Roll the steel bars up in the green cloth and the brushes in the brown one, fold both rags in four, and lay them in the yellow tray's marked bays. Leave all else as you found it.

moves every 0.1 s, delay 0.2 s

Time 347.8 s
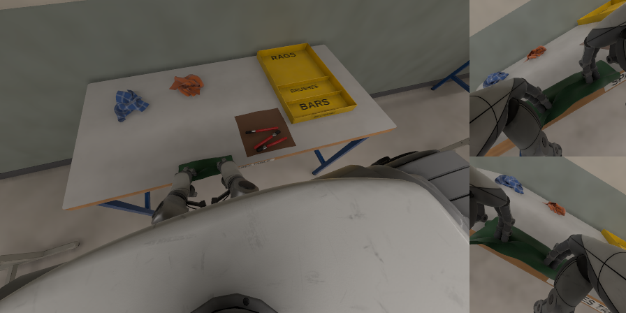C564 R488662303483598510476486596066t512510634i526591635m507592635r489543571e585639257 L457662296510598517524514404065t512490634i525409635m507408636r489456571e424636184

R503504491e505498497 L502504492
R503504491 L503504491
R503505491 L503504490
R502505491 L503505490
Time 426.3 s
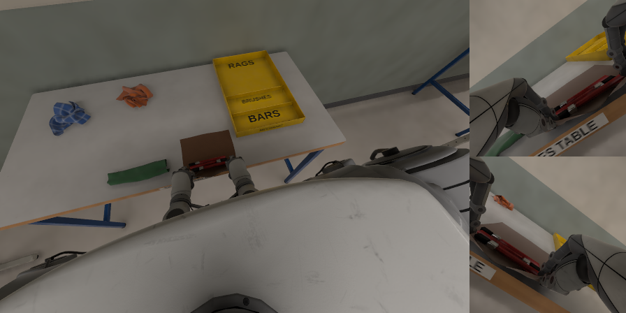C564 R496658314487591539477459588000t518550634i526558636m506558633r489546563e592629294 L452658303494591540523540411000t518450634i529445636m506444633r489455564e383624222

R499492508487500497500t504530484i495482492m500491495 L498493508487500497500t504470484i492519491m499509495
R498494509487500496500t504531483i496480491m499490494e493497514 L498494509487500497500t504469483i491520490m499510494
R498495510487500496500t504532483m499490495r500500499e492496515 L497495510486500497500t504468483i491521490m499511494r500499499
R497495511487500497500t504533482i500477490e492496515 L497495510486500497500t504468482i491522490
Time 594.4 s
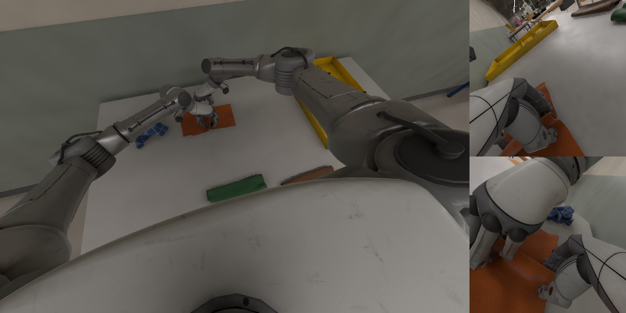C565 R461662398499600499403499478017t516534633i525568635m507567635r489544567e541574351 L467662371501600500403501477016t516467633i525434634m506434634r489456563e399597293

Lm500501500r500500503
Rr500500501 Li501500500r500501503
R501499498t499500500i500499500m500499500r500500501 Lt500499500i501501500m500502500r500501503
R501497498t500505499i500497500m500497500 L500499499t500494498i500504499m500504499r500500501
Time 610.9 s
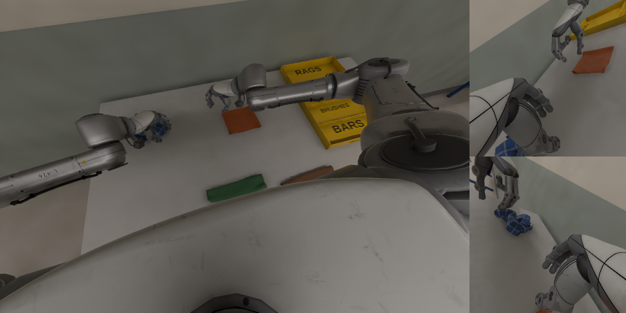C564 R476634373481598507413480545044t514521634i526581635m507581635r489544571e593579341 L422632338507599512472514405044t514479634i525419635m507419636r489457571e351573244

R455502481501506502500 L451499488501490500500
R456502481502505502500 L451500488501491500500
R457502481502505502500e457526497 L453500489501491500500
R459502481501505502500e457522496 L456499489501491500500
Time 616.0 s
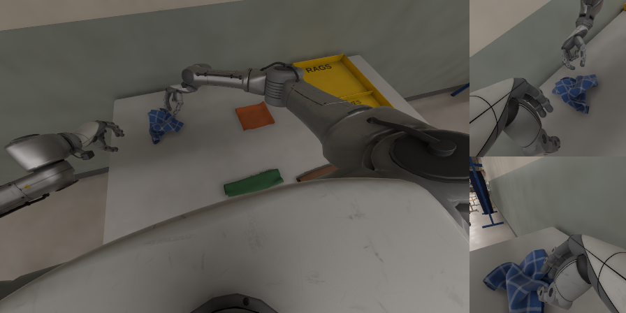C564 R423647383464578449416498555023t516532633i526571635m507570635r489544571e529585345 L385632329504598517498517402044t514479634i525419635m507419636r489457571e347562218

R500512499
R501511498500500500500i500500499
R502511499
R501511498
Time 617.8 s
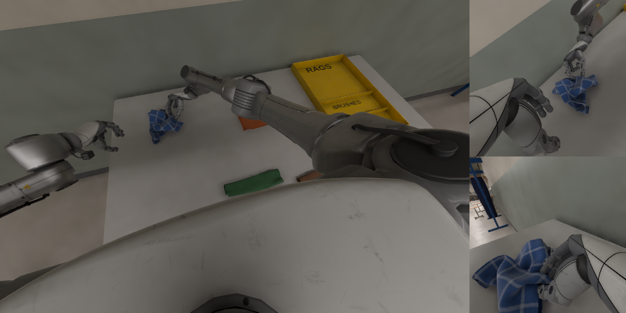C564 R421658384463574444416500554016t516534634i526567635m507566635r489544571e512586337 L385632329504598517498517402044t514479634i525419635m507419636r489457571e347562218

Rt501504500i500496500m500495500
Ri500496500m500495500
Rt501504500i500496500m500495500
Rt501504500i500496500m500495500
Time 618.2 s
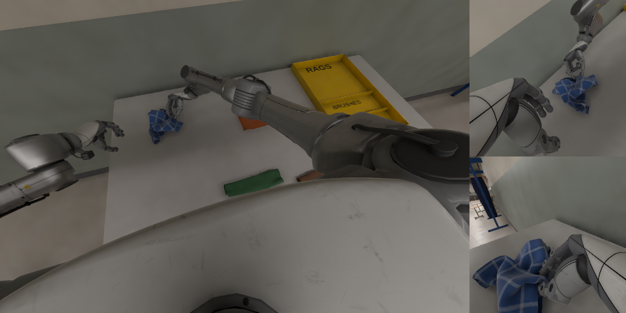C564 R421658384463574444416500554006t517539634i526562635m507560635r489544571e512586337 L385632329504598517498517402044t514479634i525419635m507419636r489457571e347562218

Ri500495500m500495500
Rt501504500i500495500m500495500
Rt501505500i500494500m500495500
Rt501506500i500494499m500496499
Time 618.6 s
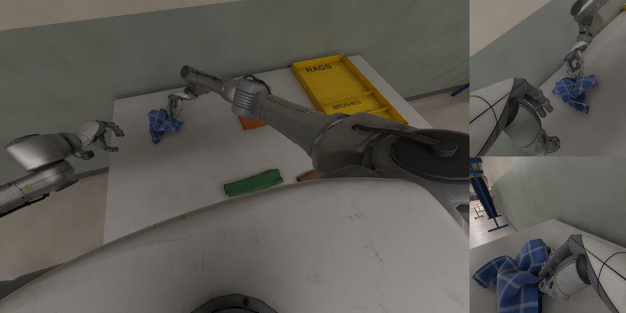C564 R421658384463574444416500554000t517541635i526558636m507555636r489544571e512586337 L385632329504598517498517402044t514479634i525419635m507419636r489457571e347562218

Rt501506498i499496499m499496498
Rt502514496i497493498m499492496r500500498
Rt503521492i496490496m498489494r500500497
Rt503523492i497489496m499489494r500500497
Rt503523492m499489494r500500497
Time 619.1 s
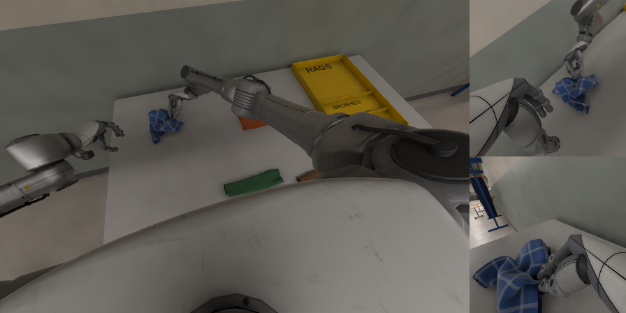C564 R421658384463574444416500554000t517541636i526556636m507554637r489544571e512586337 L385632329504598517498517402044t514479634i525419635m507419636r489457571e347562218

Rt503522492r500500497
Rt503522492r500500497
Rt503522492r500500497
Rt503522492r500501497
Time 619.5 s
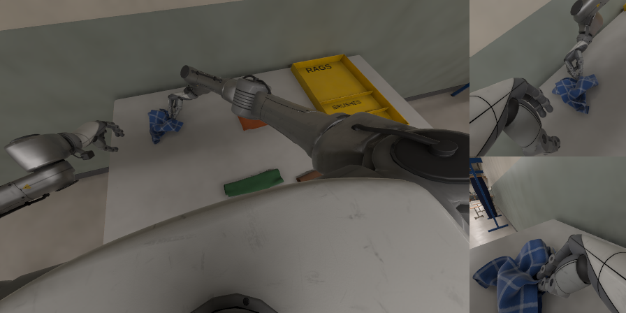C564 R421658384463574444416500554000t517541635i527555636m508553636r489544566e512586337 L385632329504598517498517402044t514479634i525419635m507419636r489457571e347562218

Rt503522492r500501497
R503496497t503522492r500501497
R504494497t503522492
R505491497501500500500t503522492r500501498e520500509
R507487497502500499500t503522492e526498512
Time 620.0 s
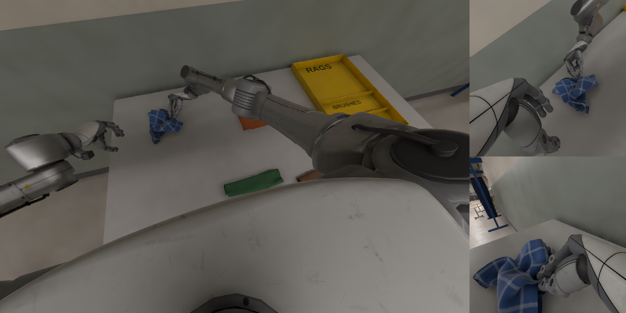C564 R421658384464574444416500554000t517541635i527555636m508553636r489545562e515587338 L385632330504598517498517402044t514479634i525419635m507419636r489457571e347562218

R508486496t503522492r500502499e524497511
R508485495501500500500t503522492
R507487495501500500500t503522492
R506490497t503522492
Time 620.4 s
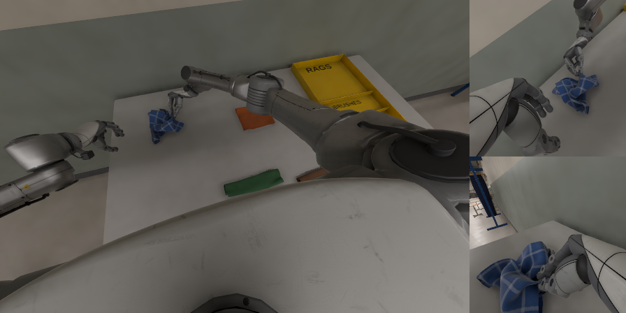C564 R423653383465576445416500555000t517542635i527555636m508553636r489546560e526586344 L385632329504598517498517402044t514479634i525419635m507419636r489457571e346562218

R504494498t503522492
Rt503522492
Rt503522492
Rt503522492
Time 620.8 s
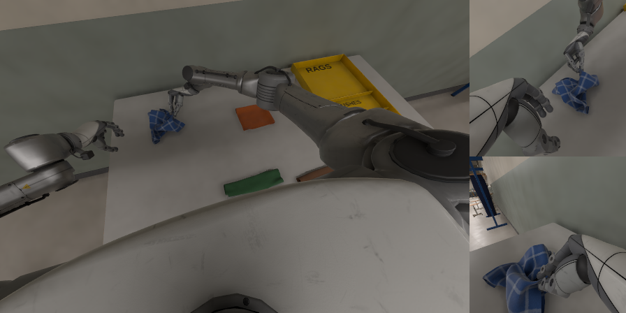C564 R425650382465576446416500555000t517542635i527555636m508553636r489547560e530585345 L385632329504598517498517402044t514479634i525419635m507419636r489457571e346561218

Rt503522492
Rt503522492
Rt503522492
R502498498t503522492
R502497498t503522492
Rt503522492
R501498499t503522492
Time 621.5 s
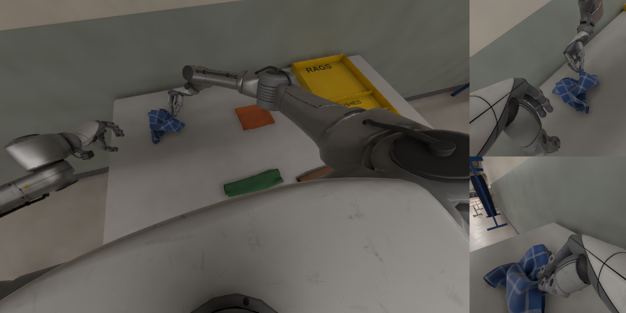C564 R425650382465576446416500555000t517542635i527555636m508553636r489547560e531585345 L385632329504598517498517402044t514479634i525419635m507419636r489457571e347561218

Rt503522492
Rt503522492 L501499500t500497500i500501500m500502500
R504498498502499500500t503522492 L502499505t501494500i500505500m500506500
R506497498504498501500t503522492 L504499512500501499500
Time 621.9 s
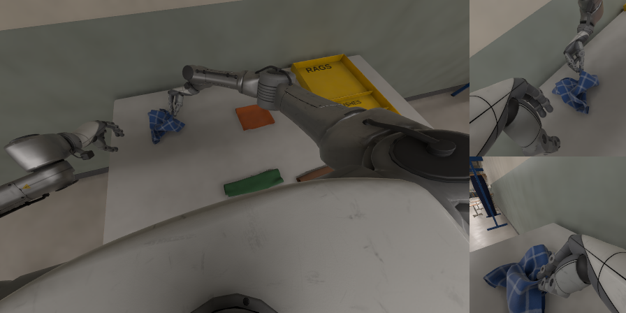C564 R425650382465576446416500555000t517542635i527555636m508553636r489547560e530585345 L385632329504598517498517402044t514479634i525419635m507420636r489457571e347562218

R510496498507497502500t503522492 L505499522499501498500t501495500i500505500m500506500
R512495498509496503500t503522492 L506498530499501497500t500499500i501500500m500501500
R514495498510495504500t503522492 L507498535499502497500t500495499i500502500m500503499r500500499
R514495497511494504500t503522492 L507498537499502497500t500499500i500501500m500501500r500500499
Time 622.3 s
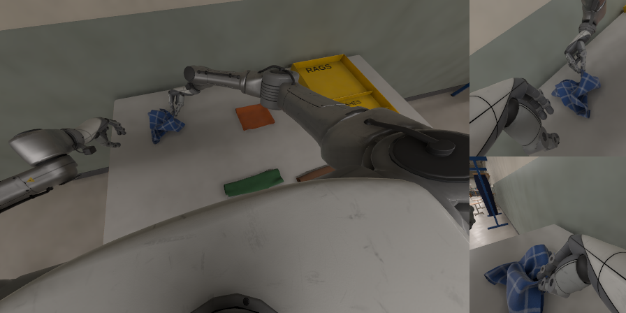C564 R427649382465580451414494552000t517541635i527555636m508553636r489547560e537585347 L386632337507598516498517401031t515473634i525425635m507426636r489457571e347564227

R514494496512494504500t503522492 L507498537499501498500t500497500m500502500
R515494496512494504500t503522492e519500502 L507498537499501498500t500493498i500504499m500504499r500500499
R515495497511494504500t503522492 L508500537499502497500t500501500i500502500m500499500r500500501
R514495497511495505500t503522492 L510501537499501497500t500502500m500499500
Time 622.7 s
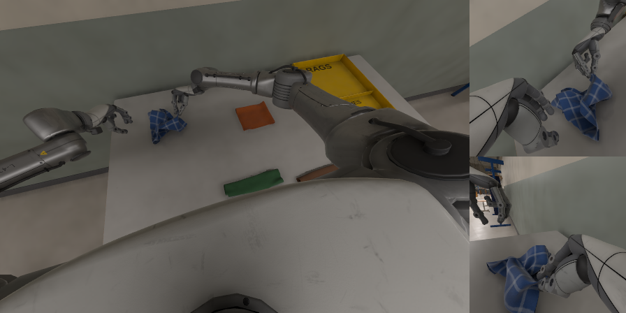C564 R433648382464585462411482542000t517541636i527555636m508552636r489547560e547585348 L388632352511598514496515401027t515471634i525426635m507428635r489457571e349566241

R514496496510495506500t503522492 L512505536499501498500
R514496496510495506500t503522492 L514507535498500498500
R514495496511495506500t503522492 L516509533498500498500e517505539
R514496495511495507500t503522492 L517509532498500498500
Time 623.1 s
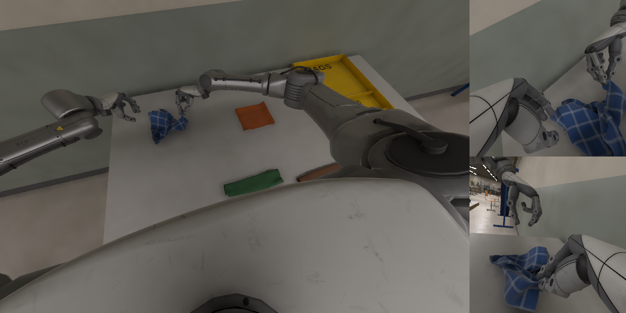C564 R438647381460588473410469532000t517541636i527555636m508552636r489547560e556587347 L392634368516598511494512401027t515471634i525428635m507428635r489457571e354568257

R513496496510495507500t503522492 L516510531498500498500
R512497496508495506500t503522492 L515509528498500498500
R510497497506496504500t503522492 L512506522499500499500
R507498497505497503500t503522492 L508504514499500499500
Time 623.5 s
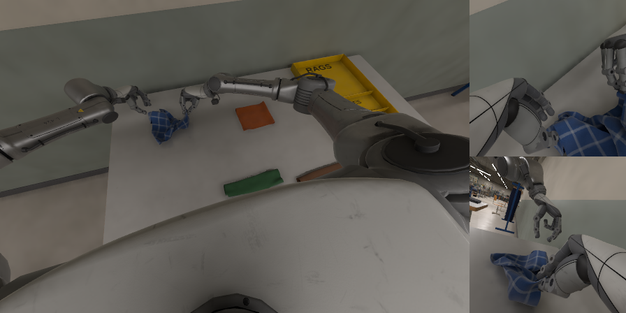C565 R443645380454587484412457520000t517541636i527555636m508552636r489547560e563591344 L399639381520598507494508401027t515471634i525428635m507428635r489457572e361569272

R503498497t503522492 L504501506
Rt503522492
Rt503522492 L501499499
Rt503522492
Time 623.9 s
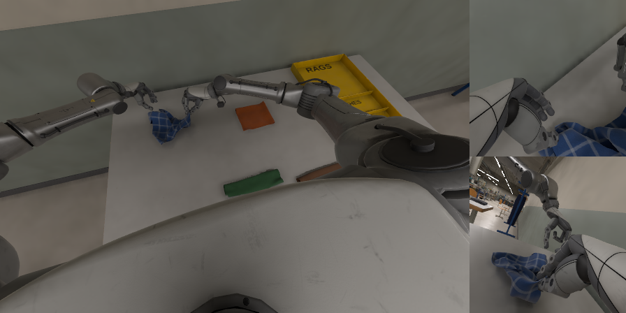C565 R445645380451586487413453514000t517541636i527555636m508552636r489547560e565593343 L401641386522597505494507400027t515471634i525428635m507428635r489457572e364570276

Rt503522492
Rt503522492
R500499499t503522492
Rt503522492
R500499498t503522492
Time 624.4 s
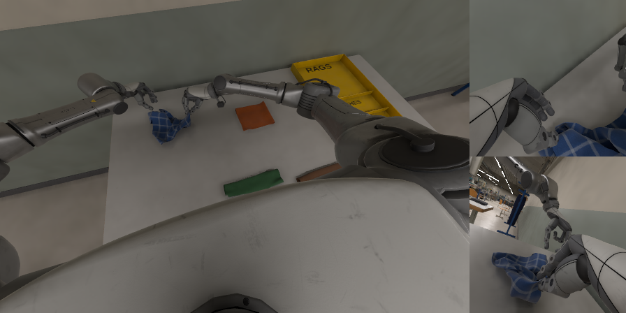C565 R445645380451586487413453514000t517541636i527555636m508552636r489547560e565593343 L401641387522597506494507400027t515471634i525428635m507428635r489457572e364570276

Rt503522492
Rt503522492
R501499499t503522492
Rt503522492 L502500500499499501500
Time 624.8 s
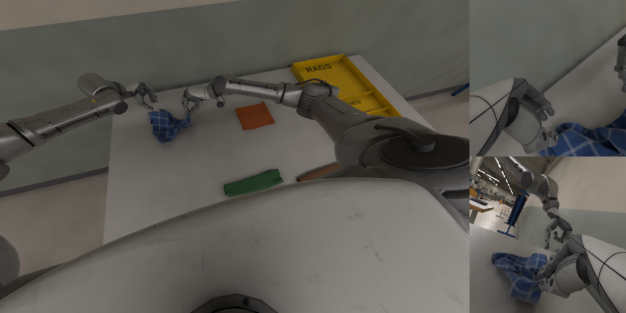C565 R444645380451586487413453514000t517541636i527555636m508552636r489547560e565593343 L401641387522597506494507400027t515471634i525428635m507428635r489457572e364570276

Rt503522492 L502503503498497501500t500495499i500502499m500502499r500500499
Rt503522492 L504506506496494502500t500499500i500501500m500501500r500500499
Rt503522492 L505510510494492502500t500498500i500501500m500501500
Rt503522492 L506512513493490503500t500493498i500504499m500504499r500500498
Rt503522492 L506513514493489503500t500501500i500500501m500501500r500500501
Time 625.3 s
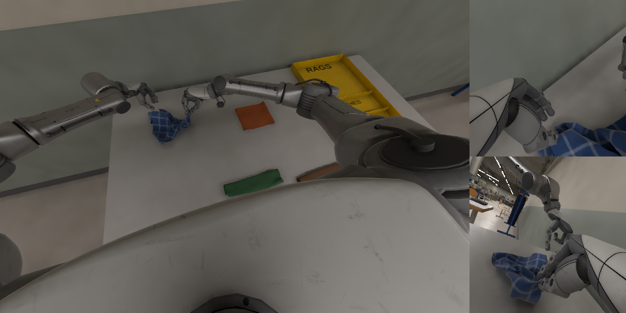C565 R444645380451586487413453514000t517541636i527555636m508552636r489547560e565593343 L402643389520598503500503400024t515469634i525429635m507429635r489457571e368572280

Rt503522492 L506513512493490503500t500498500i500501500m500501500r500500501
Rt503522492 L505513509494492503500t500495499i499503499m500503499r500500498
Rt503522492 L504512506496494502500t500502501i500499500m500499501r500500501
Rt503522492 L502511503i500498501r500500501
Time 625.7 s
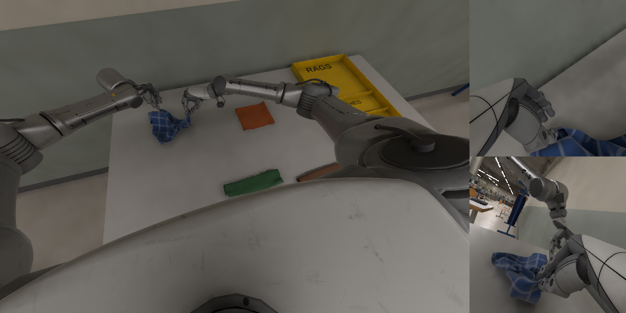C565 R444645380451586487413453514000t517541636i527555636m508552636r489547560e565593343 L404649394517598494514492401020t516467633i525430635m507431635r489457571e377574288

Rt503522492 L501510501500499501500
Rt503522492 L501510499
Rt503522492 L501509499
Rt503522492 L501509499
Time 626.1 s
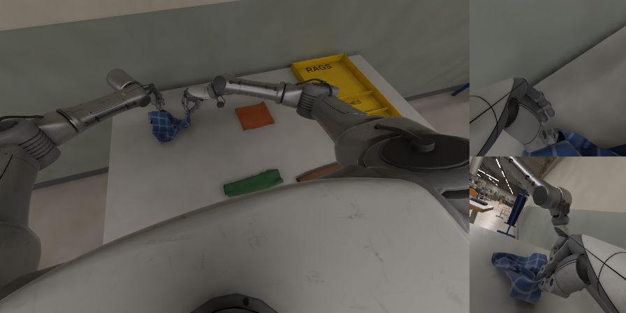C565 R444645380451586487413453514000t517541636i527555636m508552636r489547560e565593343 L405654396516598492518490402023t515469634i525429636m507430636r489457571e380577290

Rt503522492 L501508499
Rt503522492 L500506498
Rt503522492 L500503498
Rt503522492 L501500499
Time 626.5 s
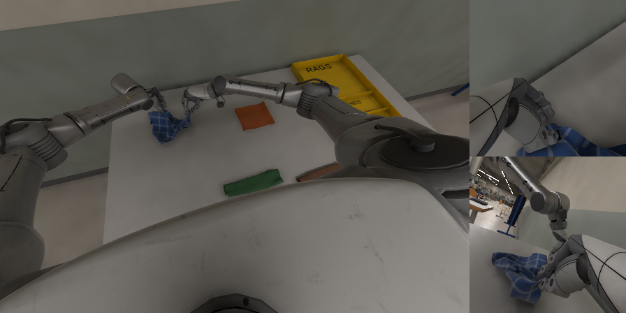C565 R444645380451586487413453514000t517541636i527555636m508552636r489547560e565593343 L405658396516598493518490402023t515469634i525429636m507430636r489456571e382579291

Rt503522492
Rt503522492
Rt503522492
Rt503522492
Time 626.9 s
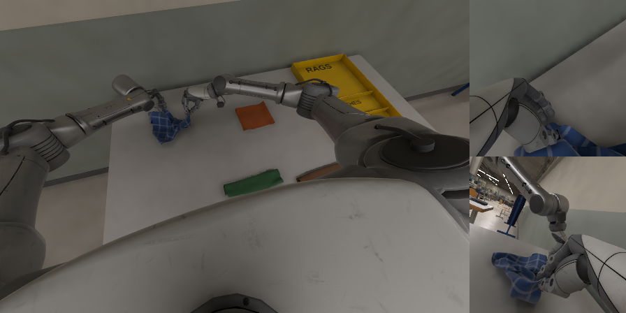C565 R444645380451586487413453514000t517541636i527555636m508552636r489547560e565593343 L405659396516599493518490402023t515469634i525429636m507430636r489456571e382580291

Rt503522492
Rt503522492 L500499498
Rt503522492
Rt503522492 L500498498
Rt503522492
Rt503522492
Rt503522492
